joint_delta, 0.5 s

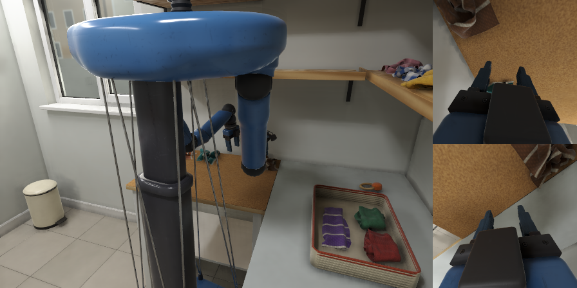R joints -16 16 104 -6 -111 -61, 533 -110 928, 17 -5 -98, 95 -26 18, 55. L joints -15 25 89 0 -103 -91, 595 82 924, 18 -5 -98, -95 26 -19, 57. Torso joints 698. Base. Camera -690 -493 1460, 83 44 -35, 46 -89 -2

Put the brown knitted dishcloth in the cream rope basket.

R554603376536517339494 L454575413478490664493 B500500500
